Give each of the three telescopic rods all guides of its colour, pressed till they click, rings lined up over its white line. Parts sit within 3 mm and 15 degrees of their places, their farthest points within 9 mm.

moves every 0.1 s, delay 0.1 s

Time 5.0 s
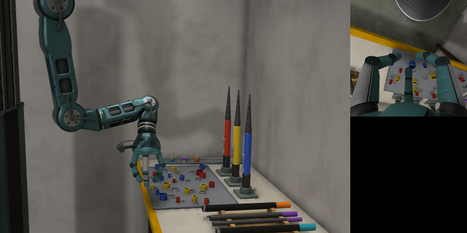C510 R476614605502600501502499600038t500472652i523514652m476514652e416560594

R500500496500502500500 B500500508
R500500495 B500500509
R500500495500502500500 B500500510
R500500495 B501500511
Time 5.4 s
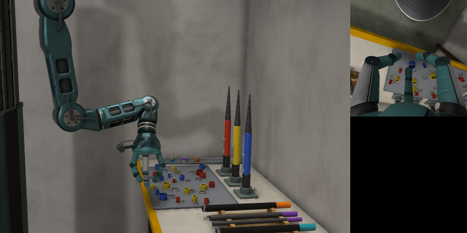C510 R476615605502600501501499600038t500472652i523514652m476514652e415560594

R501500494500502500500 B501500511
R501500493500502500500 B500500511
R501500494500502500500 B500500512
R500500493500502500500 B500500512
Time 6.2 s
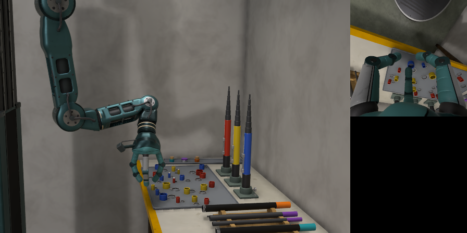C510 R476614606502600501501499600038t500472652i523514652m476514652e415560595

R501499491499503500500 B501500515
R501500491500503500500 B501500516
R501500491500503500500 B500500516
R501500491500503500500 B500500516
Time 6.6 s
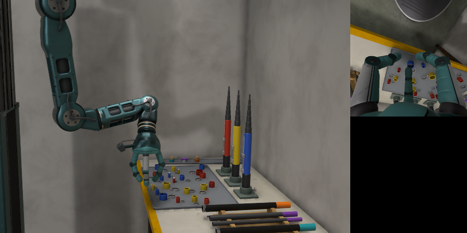C510 R476614606502600501500499600038t500472652i523514652m476514652e415560596

R501500490500503500500 B501500517
R500500490500503500500 B501500518
R501500490500504500500 B501500519
R501500489500504500500 B500500519
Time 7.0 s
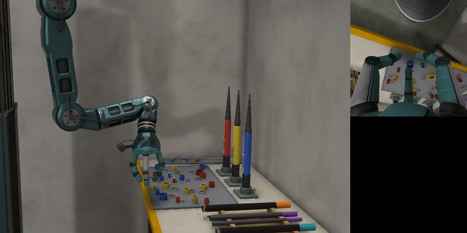C510 R476614607502600501499499600038t500472652i523514652m476514652e414560597

R501500489500503500500 B500500519
R501500489500503500500 B501500519
R501500488499504500500 B501500520
R502500488499504500500 B501500520
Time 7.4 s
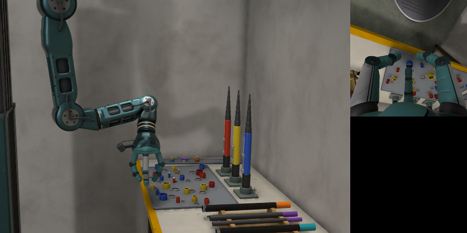C510 R475614607502600501499499600038t500472652i523514652m476514652e414560598

R502500488500504500500 B500500521
R501500488500504500500 B501500521
R501500488500504500500 B501500521
R501500487500504499500 B501500521
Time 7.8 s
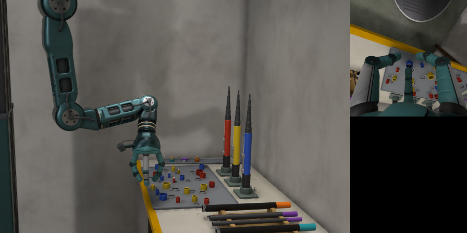C510 R476614607502600501499499600038t500472652i523514652m476514652e414560599

R502500487500504500500 B500500522
R501500487500504500500 B500500523
R501500487500505500500 B501500523
R501500487499505500500 B501500523
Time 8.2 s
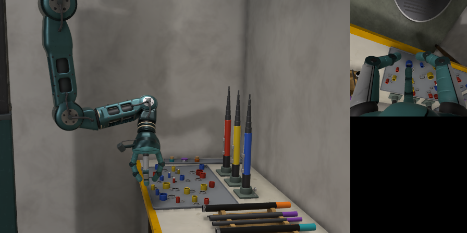C510 R475614607502600501498499600038t500472652i523514652m476514652e413560600

R502500487499504500500 B501500523
R502500486500504500500 B501500524
R502500486500505500500 B501500524
R502500486500505500500 B501500524
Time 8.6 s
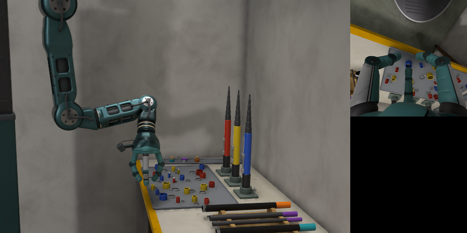C510 R475615608502600501498499600038t500472652i523514652m476514652e412560601

R502500486500505500500 B501500524
R502500485500505500500 B501500524
R502500485499504500500 B500500524
R501499486499504500500 B500500525
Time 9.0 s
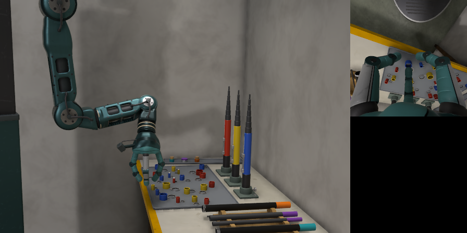C510 R475615608502600501498499600038t500472652i523514652m476514652e412560603

R501499486500505500500 B501500525
R502500485500505499500 B501500525
R502501485500505500500 B501500525
R502500485500505500500 B501500525
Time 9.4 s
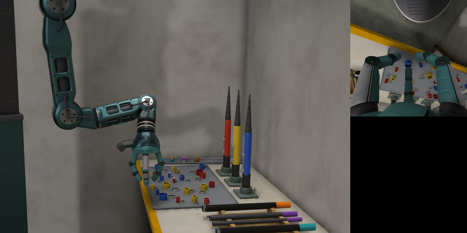C510 R475614608502600501498499600038t500472652i523514652m476514652e411560604

R502500485499505500500 B501500525
R502500485499505500500 B501500525
R502500485500505500500 B501500526
R502500485500505500500 B501500526
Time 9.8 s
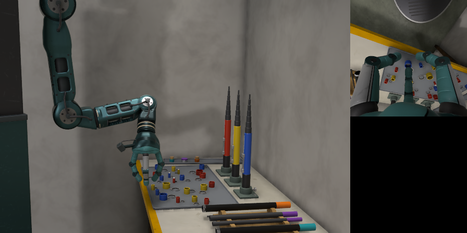C510 R475615608502600501498499600038t500472652i523514652m476514652e411560605

R502500485500505500500 B501500526
R502499484500505500500 B501500525
R502499484499505500500 B500500525
R502500485499505500500 B500500525
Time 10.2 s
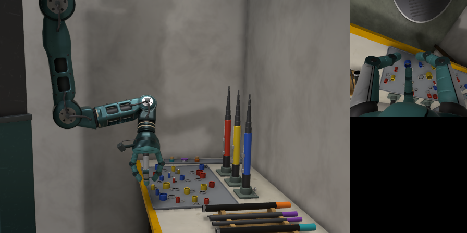C510 R475614608502600501498499600038t500472652i523514652m476514652e411560607

R501500485500505500500 B501500526
R501500484500505499500 B501500526
R502500485500505500500 B501500525
R502500485500505500500 B501500525
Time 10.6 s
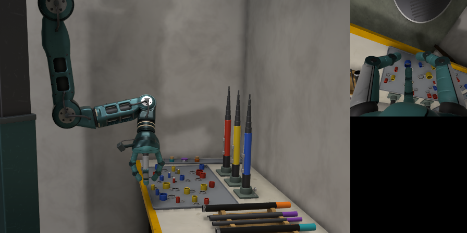C510 R475614608502600501497499600038t500472652i523514652m476514652e410560608

R502500485499505500500 B501500525
R502500485499505500500 B501500525
R502500485500505500500 B501500525
R502500485500505500500 B501500525
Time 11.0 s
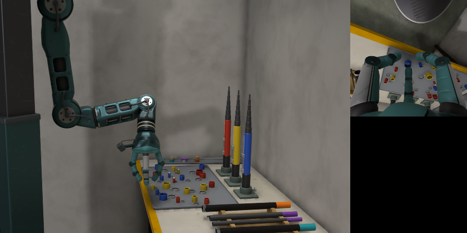C510 R475614609502600501497499600038t500472652i523514652m476514652e410560609

R502500485500505500500 B501500524
R502500485500505500500 B501500524
R502500485499505500500 B500500524
R502500485499504500500 B500500524
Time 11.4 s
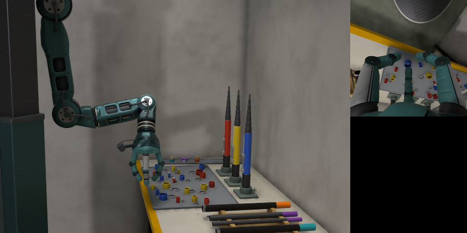C510 R475614609502600501498499600038t500472652i523514652m476514652e410560611

R501500485500504500500 B501500524
R501500486500505500500 B501500524
R502500487500505500500 B501500523
R502500486500505500500 B501500523
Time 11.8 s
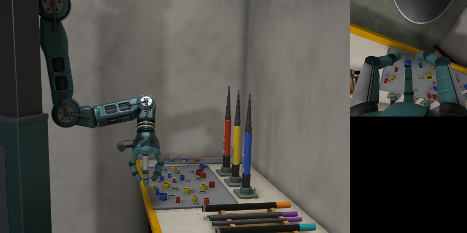C510 R475615608502600501497499600038t500472652i523514652m476514652e409560612

R502500485499505500500 B501500522
R502500486499504500500 B500500522
R502499487500504500500 B500500522
R501500487500505500500 B501500522
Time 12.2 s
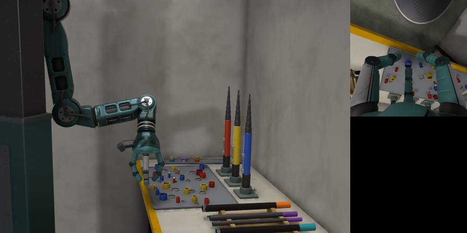C510 R475615608502600501497499600038t500472652i523514652m476514652e409560613

R501500487500505500500 B501500521
R502500487500504500500 B501500521
R502500487500504500500 B501500521
R502500487499504499500 B501500520
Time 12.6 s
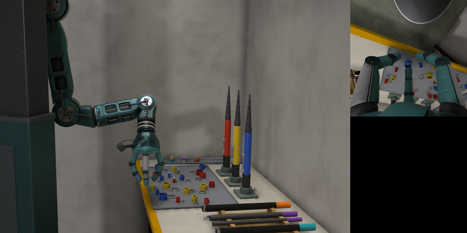C510 R475614608502600501498499600038t500472652i523514652m476514652e409560614

R502500488499504499500 B500500519
R501500488500504500500 B500500519
R501499488500504500500 B501500519
R502500488500504500500 B501500519
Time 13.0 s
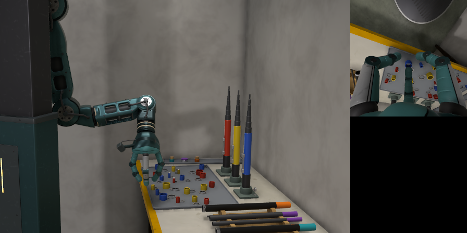C510 R475615608502600501498499600038t500472652i523514652m476514652e409560614

R502500489500504500500 B501500518
R501500489500503500500 B500500518
R501500489500503500500 B500500517
R501500489500503500500 B501500517
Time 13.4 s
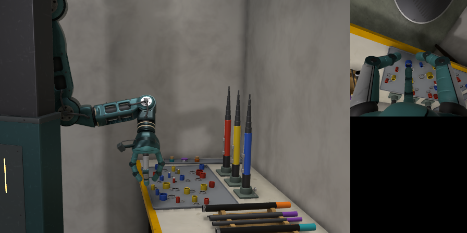C510 R475614608502600501498499600038t500472652i523514652m476514652e409560615

R501500490499504500500 B501500516
R501500491499504500500 B500500515
R501500490500503500500 B500500515
R501500490500503500500 B501500515
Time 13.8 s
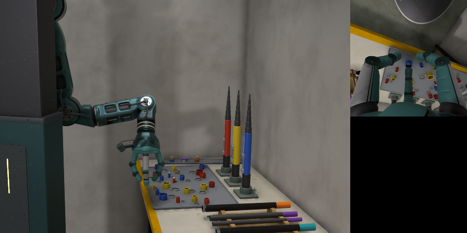C510 R475615608502600501498499600038t500472652i523514652m476514652e409559615

R501500491500503500500 B501500514
R502500491500503500500 B500500513
R502499492500503500500 B500500513
R501499492 B501500512
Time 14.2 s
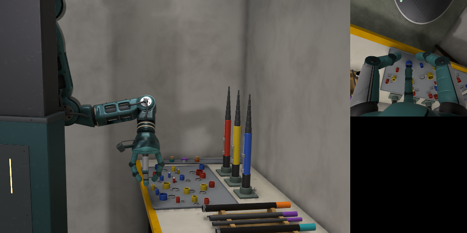C510 R475615607502600501499499600038t500472652i523514652m476514652e409559616

R501500492500502500500 B501500512
R501500493500503500500 B500500511
R501500494499503500500 B500500511
R500500493499502500500 B500500510
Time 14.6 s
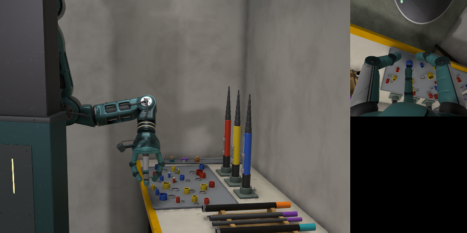C510 R476614607502600501499499600038t500472652i523514652m476514652e409559616

R500500493500502500500 B500500509
R501500494500502500500 B500500509
R501500494500502500500 B501500509
R501500495500502500500 B501500508
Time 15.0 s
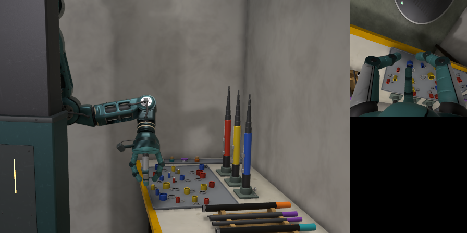C510 R476614607502600501499499600038t500472652i523514652m476514652e409559616

R500500495 B500500507
R500500495500502500500 B500500506
R500500495 B500500505
R501500496500501500500 B500500505
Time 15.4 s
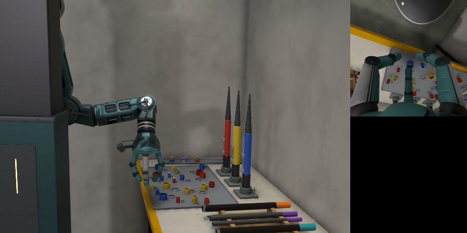C510 R475614607502600501500499600038t500472652i523514652m476514652e409559616

R501500497500501500500 B500500505
R500500498 B500500504
R500500498500501500500 B500500503
R500500497 B500500503
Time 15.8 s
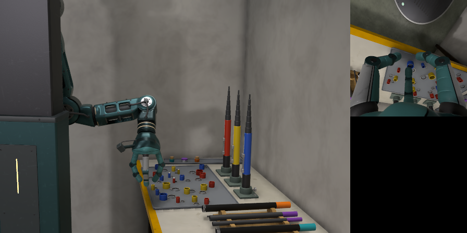C510 R476615606502600501500499600038t500472652i523514652m476514652e409559616

hold
R500500499500501500500
R500500499
R501499499
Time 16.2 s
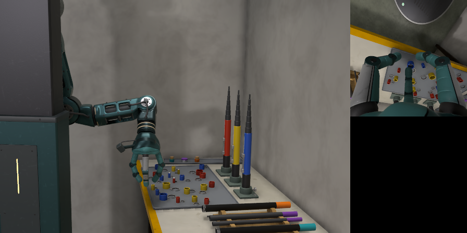C510 R476615606502600501500499600038t500472652i523514652m476514652e409559616

R501499499
R500500499
hold
hold
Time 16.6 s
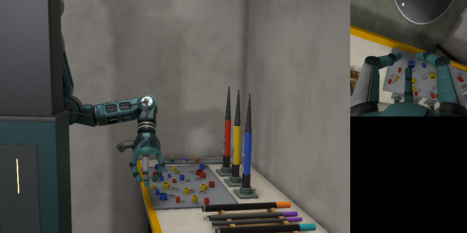C510 R476614605502600501501499600038t500472652i523514652m476514652e409559616

hold
B503500496
B510500486
B520499472
B530499458
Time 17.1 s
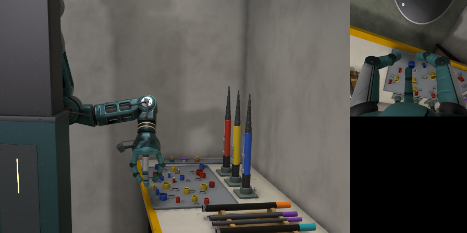C510 R476614605502600501502499600038t500472652i523514652m476514652e409559618

R501500502 B539498447
B545498438
B550497431
B552497427
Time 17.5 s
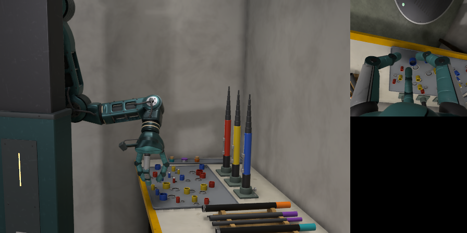C510 R479614608502600501518499598038t500472652i523514652m476514652e415559630

B553496426
B552496428
B548497434
B543497443
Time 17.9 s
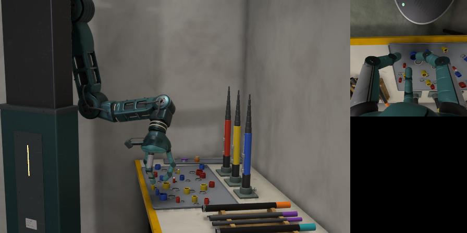C510 R484614611502600500539499592038t500472652i523514652m476514652e427559647

B536498451
B527499463
B517499477
B508499489
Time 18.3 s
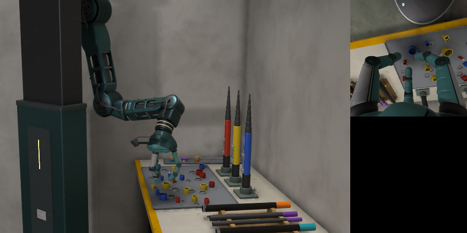C510 R489614613502600500553499585038t500472652i523514652m476514652e437559657

R499500499
R499500500
hold
hold
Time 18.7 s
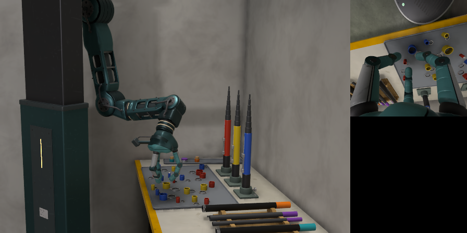C510 R489614613502600500554499584038t500472652i523514652m476514652e438559658

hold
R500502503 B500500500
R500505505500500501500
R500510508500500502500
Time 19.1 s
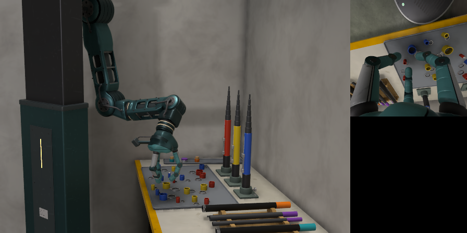C510 R489615614502600500554499584038t500472652i523514652m476514652e438559658

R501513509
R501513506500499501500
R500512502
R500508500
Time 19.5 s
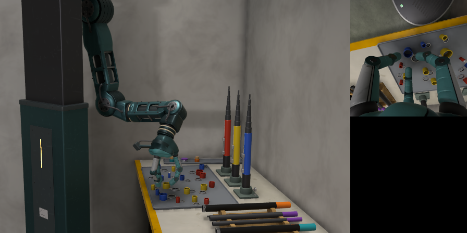C510 R489620617500600500554500584038t500472652i523514652m476514652e438559659

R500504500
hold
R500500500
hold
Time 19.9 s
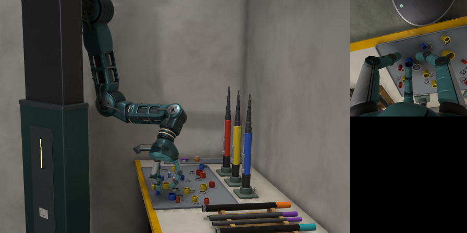C510 R489622617500600500554500584038t500472652i523514652m476514652e439559659

hold
R503497500
R507494500500499500500
R514492501500498500500
R518492502500498500500
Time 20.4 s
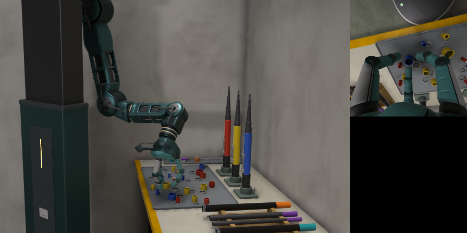C510 R491620617500600500553500585038t500472652i524514652m476514652e440559658

R515499501500498500500
R508507500
R503508500
R501505500
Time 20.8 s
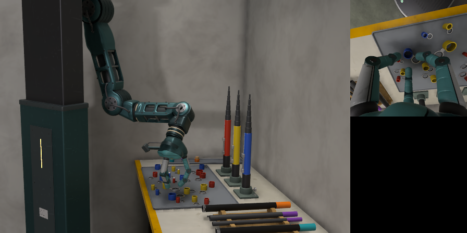C510 R496621617500600500551501586038t500472652i524514652m476514652e444558657

hold
hold
hold
R499504500
R499508500
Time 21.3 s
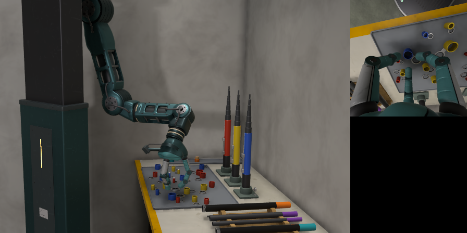C510 R497622617500600500551500586038t500472652i524514652m476514652e445558657

R499514501
R500519500t500502500i498499500m502499500
R500516500t500504500i496498500m504498500
R500510500t500504500
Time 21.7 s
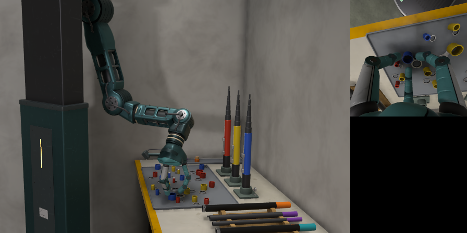C510 R496628617500600500551500586037t500473652i523513652m477514652e445557657

R500505500t500504500i496498500m504498500
Rt500502500i499500500m501499500
Rt500503499i495497498m505497498
Rt500501500i498499500m502499500
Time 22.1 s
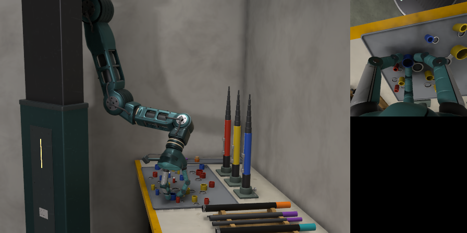C510 R496631617500600500551500586028t500477652i519511652m481511652e446557657

R500499500t500501500i498499499m502499499
R500493500t500504499i495497498m505497498
R501484501501501499500t500508497i490494495m510494495
R505473502502509493500
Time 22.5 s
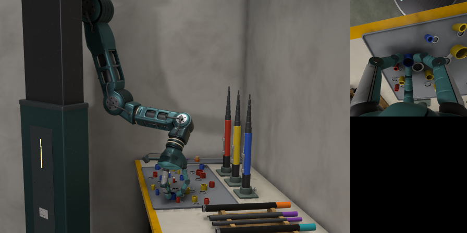C510 R496629617500600500551500586025t500478652i517510652m482510652e446557657

R510464503504519487500t500508497
R515463505507528480500t500507497m509495496
R520465507509535475500
R522467509511538474500i491495496
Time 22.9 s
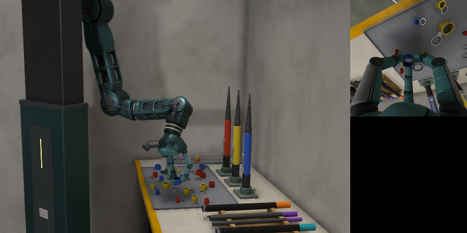C510 R501615619519598503570484570022t500480652i517510651m483510651e442558657

R523468509512539474500
R523469509512539475500
R523469510513539477500
R524468510515539479500
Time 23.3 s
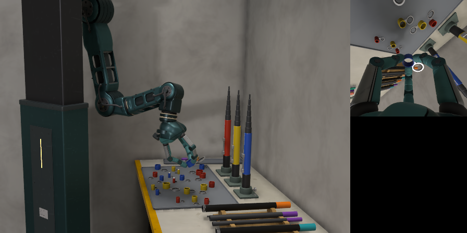C510 R512601623556583496582446517022t500480652i516510651m483510651e438559658

R524467510516539482500
R525465509518539484500
R526464509520538486500
R525464509521538489500
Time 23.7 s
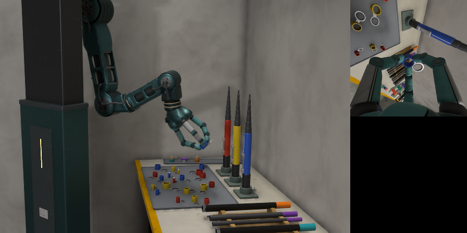C510 R523586627569568475556428459022t500480652i516510651m483510651e438559659

R525462509522538492500
R524460508524537494500
R524459508525537496500
R525459508525537499500
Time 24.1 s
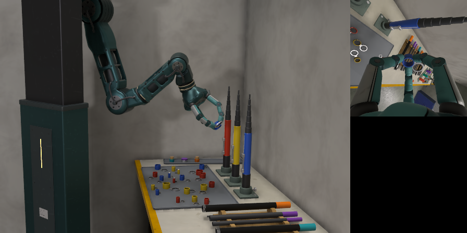C510 R534569630559571461511445417022t500480652i516509651m483510651e451556656

R526458507526537501500
R525458506527537504500
R526458504527537507500
R528461502526537509500
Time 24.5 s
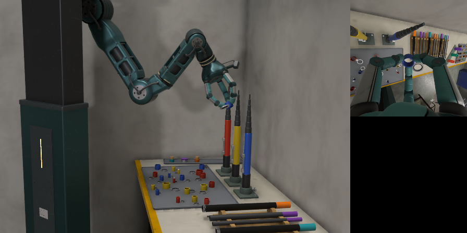C510 R545551634536586465462479410022t500480652i516509651m483510651e473544651

R529466500525537509500
R530476497523535509500
R530486495519532509500
R521498495513522507500
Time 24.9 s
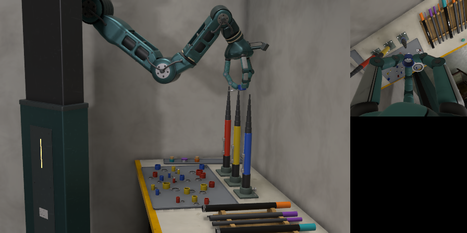C510 R557537634508599488420499439022t500480652i516509651m483510651e492525645

R511506497507512503500
R504508498
hold
R499503500
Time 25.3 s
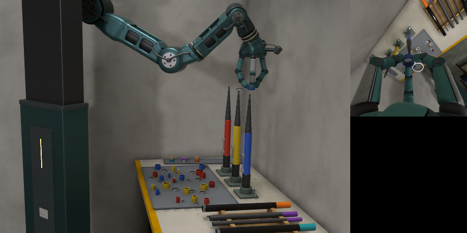C510 R563537633500600500409500459022t500480652i516510651m483510651e496518642

hold
hold
hold
R499503500t500505498i493497497m507496497
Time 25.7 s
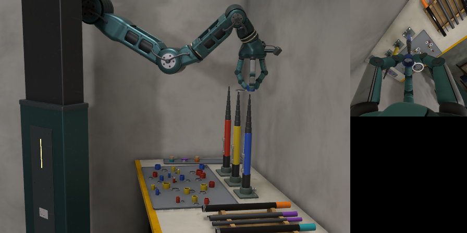C510 R563538633500600500409500459022t500480652i516510651m483510651e495518642

R498508500t500504498i495498498m505497498
R498517499t500503499i496498499m504498499
R499525499t500502499i497499499m503498499
R499532500i497499499m503499499
